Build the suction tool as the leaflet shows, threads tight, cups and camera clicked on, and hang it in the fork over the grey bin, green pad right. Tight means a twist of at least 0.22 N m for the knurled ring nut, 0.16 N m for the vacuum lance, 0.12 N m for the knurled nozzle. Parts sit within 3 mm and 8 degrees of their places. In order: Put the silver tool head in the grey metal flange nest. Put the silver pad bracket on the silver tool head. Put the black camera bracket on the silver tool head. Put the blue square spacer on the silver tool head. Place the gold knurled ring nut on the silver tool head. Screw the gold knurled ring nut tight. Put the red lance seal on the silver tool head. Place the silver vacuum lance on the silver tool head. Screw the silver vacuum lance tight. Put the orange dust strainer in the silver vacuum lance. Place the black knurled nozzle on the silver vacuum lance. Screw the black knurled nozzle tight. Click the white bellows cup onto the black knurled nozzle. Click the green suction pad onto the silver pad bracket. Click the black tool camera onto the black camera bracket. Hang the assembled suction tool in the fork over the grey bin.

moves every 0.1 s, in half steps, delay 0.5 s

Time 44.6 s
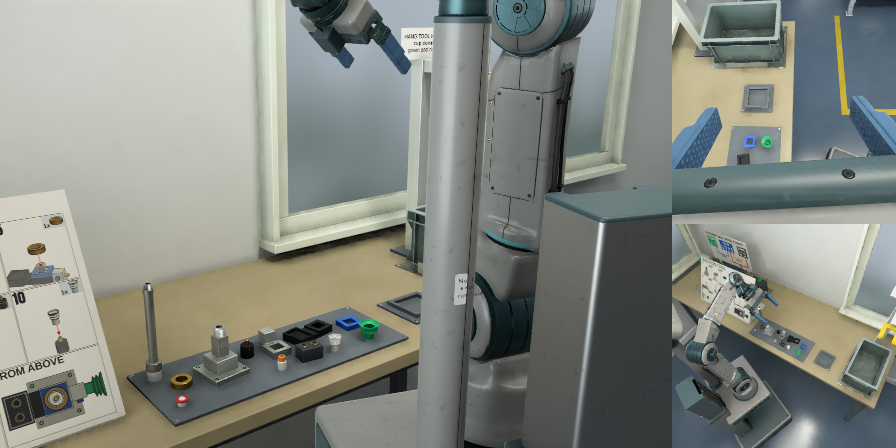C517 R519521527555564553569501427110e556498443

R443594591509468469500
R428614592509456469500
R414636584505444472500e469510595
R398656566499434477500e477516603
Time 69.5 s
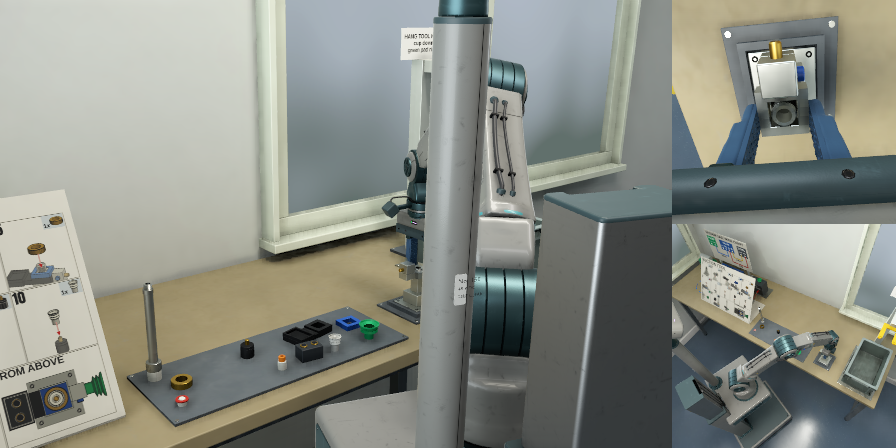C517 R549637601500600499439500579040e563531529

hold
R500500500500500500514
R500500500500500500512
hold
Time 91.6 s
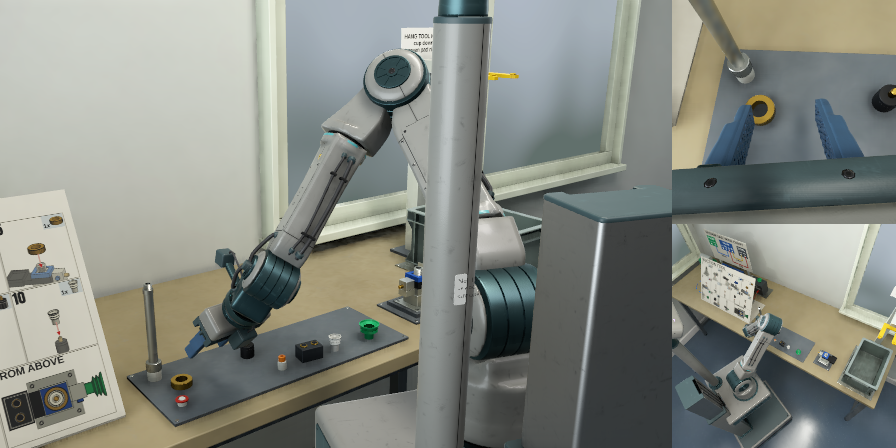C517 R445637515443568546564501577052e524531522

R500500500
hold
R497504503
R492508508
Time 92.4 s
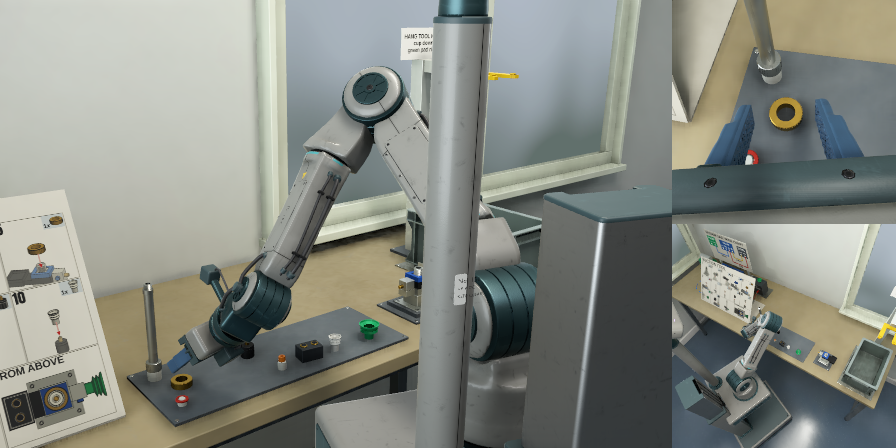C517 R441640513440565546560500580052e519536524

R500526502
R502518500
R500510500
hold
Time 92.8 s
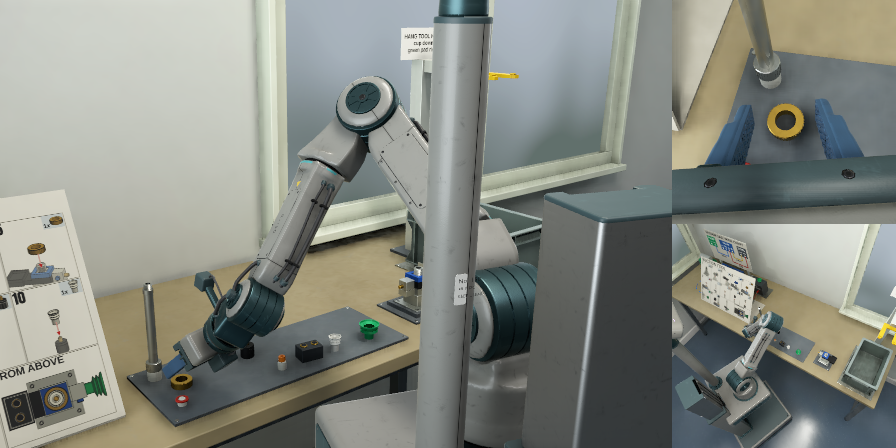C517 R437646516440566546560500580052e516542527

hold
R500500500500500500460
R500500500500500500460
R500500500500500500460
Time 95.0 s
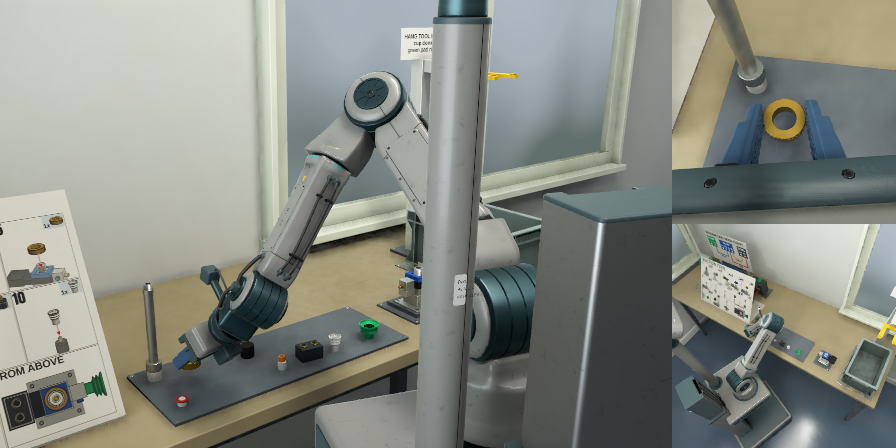C517 R444640521444567548565500576035e527532524

R602476572497530497500
R602480572499530498500
R602480572499528496500
R604482573501528496500
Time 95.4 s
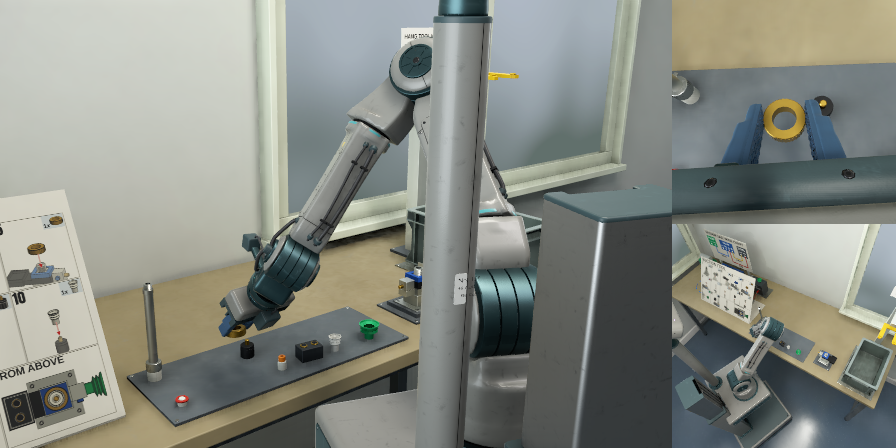C517 R461633533454571553576501565035e540523520

R604484573500528498500
R602486572502530499500e540490481
R602488572502530499500
R602488572504528499500
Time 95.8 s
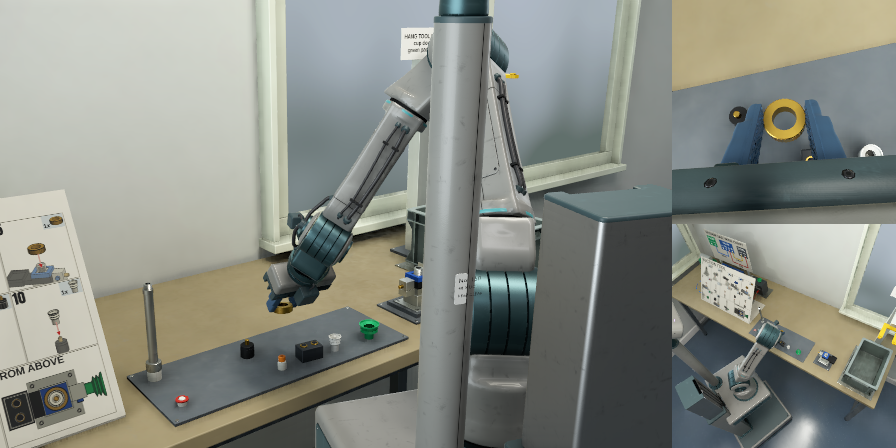C517 R484628549468573560589500546035e555513510

R602488572506528499500
R602490572506528499500
R601492574508528500500
R601494576508526500500
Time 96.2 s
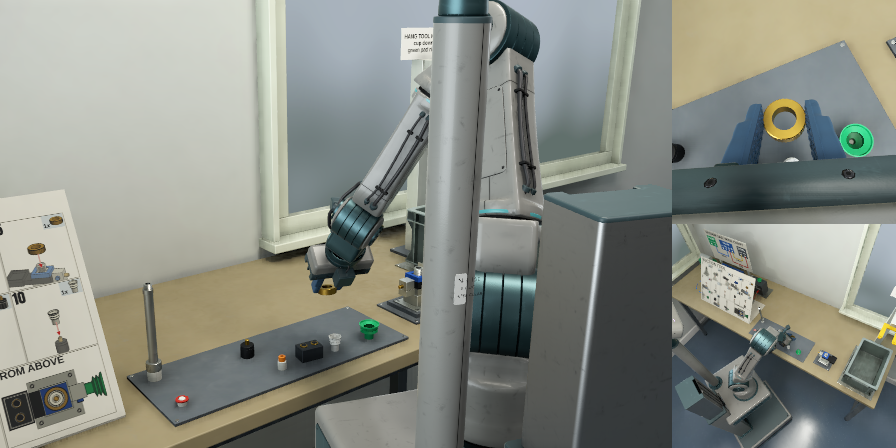C517 R504625563482573565596499528035e562510505

R599498574510526500500
R587502566508522502500
R571506556508518502500e535526527
R546508540506512501500e527522523
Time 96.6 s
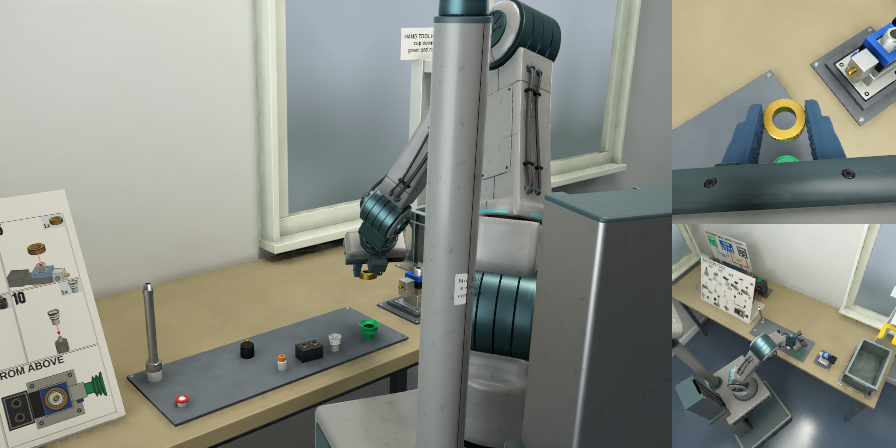C517 R524623578495571570600498509035e568511504

R527510525504508499500e518518519
R509506513
hold
hold
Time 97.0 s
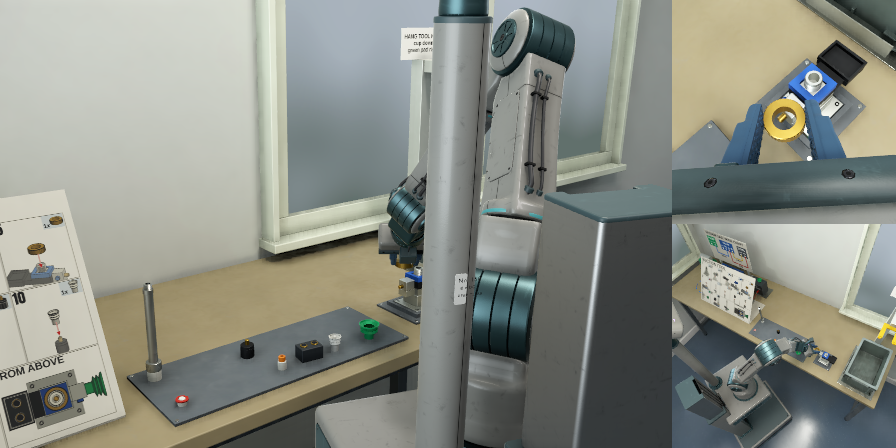C517 R543623592506567574600499493035e575515509

hold
R502502511
R503506521
R504512528500500502500
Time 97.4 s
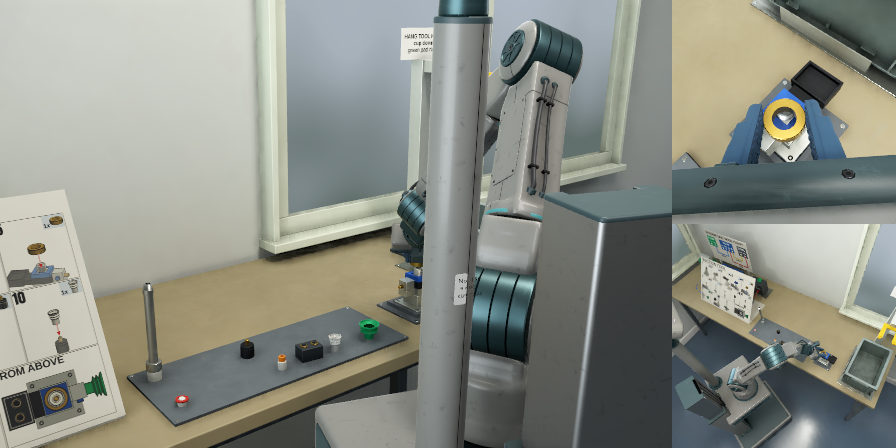C517 R548625597510565575599499488035e577517511

R503514523
R501512515
R501510506
R500510500
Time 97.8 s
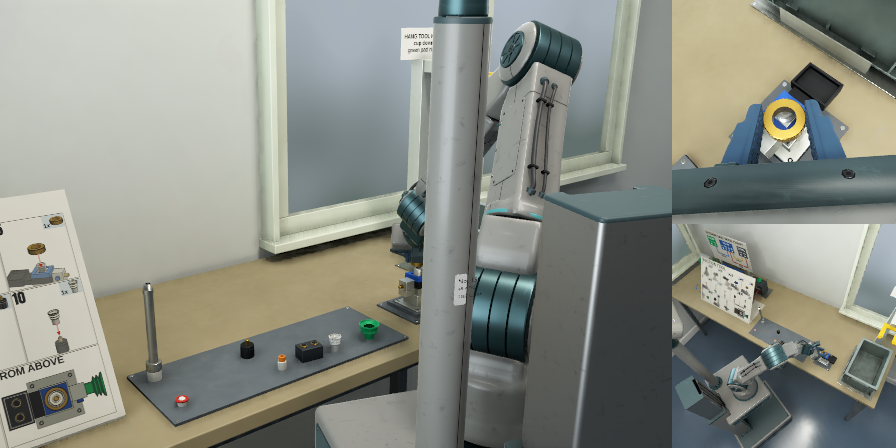C517 R548625599510565575599499488035e578518513

R500514498
R500514498
R500514500
R500510500
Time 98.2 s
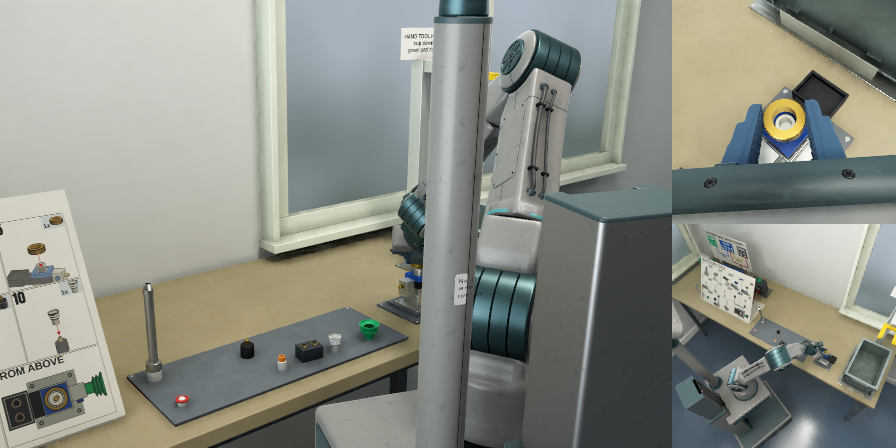C517 R548628602509566575599500488035e579521516

hold
hold
R500502500500500500516
hold
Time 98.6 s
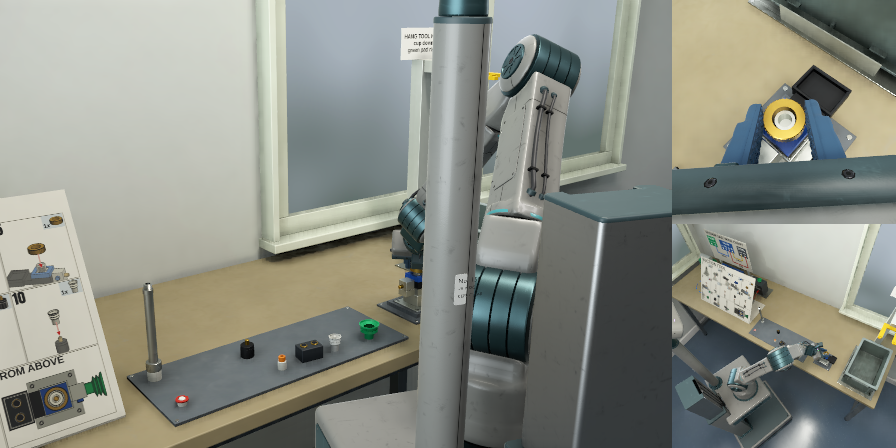C517 R548630602509565575599500488035e579523518

hold
hold
R500498498498500501500
R500496500494500501500
R502496500485500501500
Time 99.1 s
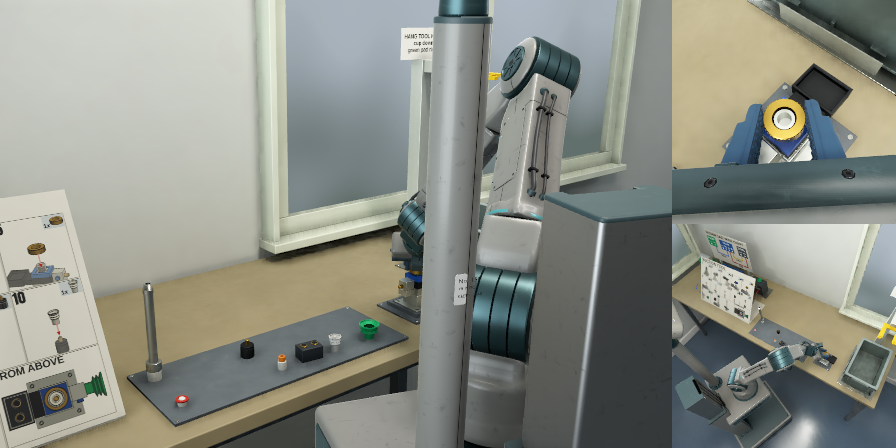C517 R548631602509565575599500488051e580524518

R500498500477500503500
R500500498470500503500
R499500498468500505500e460480488
R498498500468500505500e486494497
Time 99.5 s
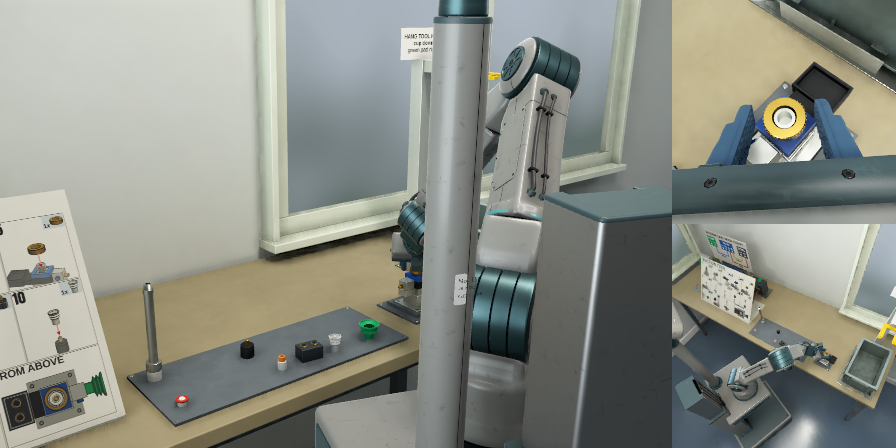C517 R548631602509566574599500488051e580523518

R500500502466500504500e529514509
R502502499462500505500
R501504496459500507500
R497504495457500506500
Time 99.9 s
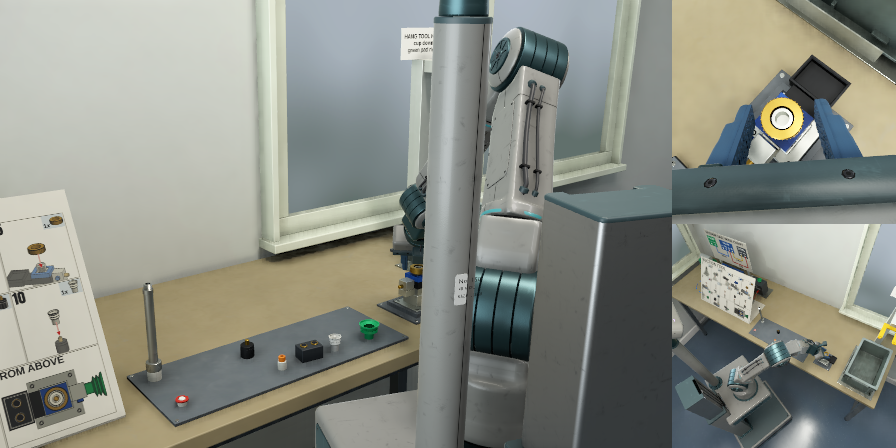C517 R549631601508577563599499488051e574520516

R497504495458500504500
R497506495460500505500
R499504496464500506500
R499504496468500505500
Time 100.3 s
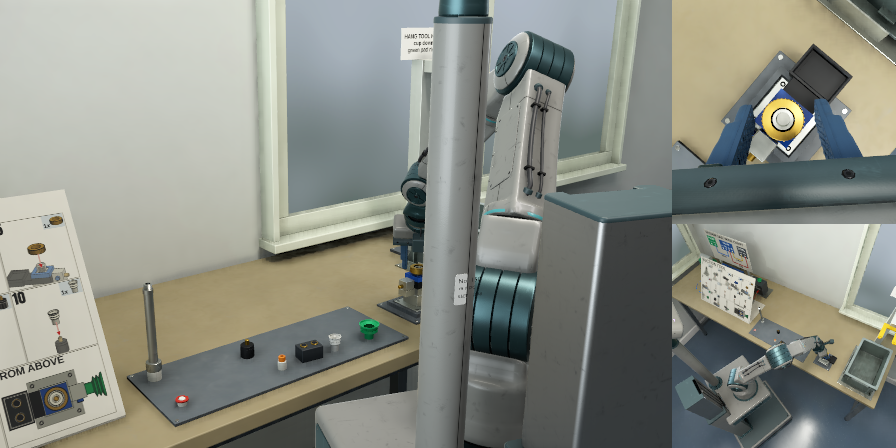C517 R549631602505592539599500487051e580523518

R499504498474500504500
R499506498483500502500
R500504498
hold
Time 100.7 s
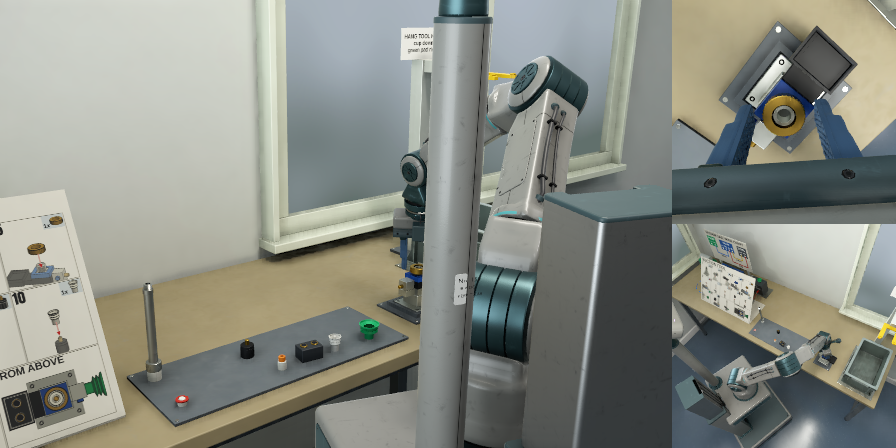C517 R548632601502599513599499487051e586533525

hold
hold
R501500502500500500460
R501500502500498500460
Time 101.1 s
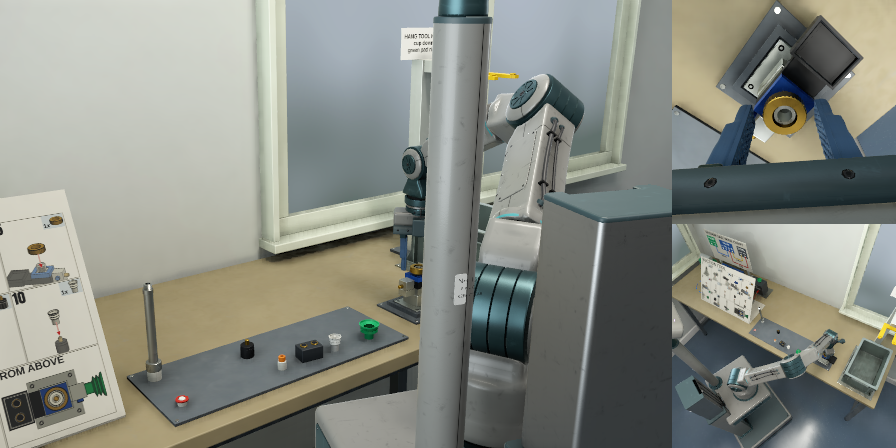C517 R548633600500600500599500488051e586539529

R502500500500498500460
R500500500500500500490
R500500500500500500490
R500500500500500500490
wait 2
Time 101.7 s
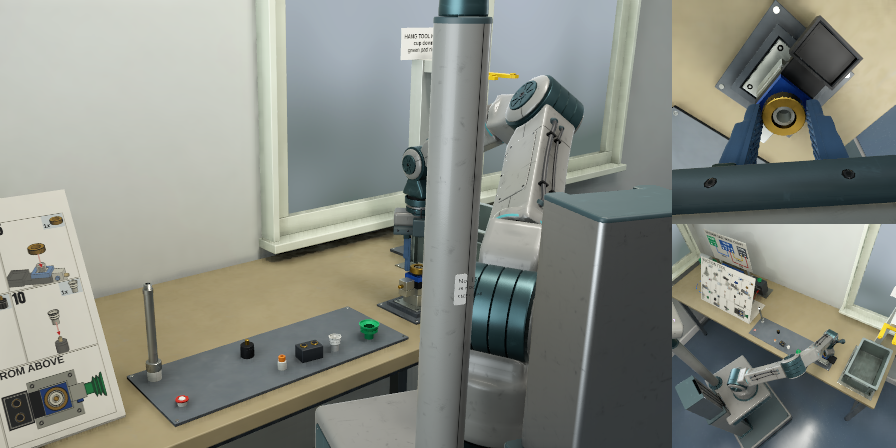C517 R548633600500600500599500488035e586539530

hold
R500502500
R500504500
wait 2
R500506500500532500500
R500506500500566500500
R500506500500596500500
R500506500500610500500
R500506500500618500500e470482497
R500506500500620500500
